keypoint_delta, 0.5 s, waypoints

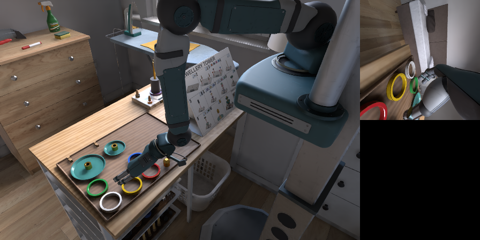R -177 639 531, -53 76 38, -64 -7 -76, 80, tips 15 -1 124, 24 94 125, 7 94 125. Base. Camera 1534, 0 61 79, 100 0 0

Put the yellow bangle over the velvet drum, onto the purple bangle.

R502516492502501502498499495t500500500i500501500m500500500 B500500499
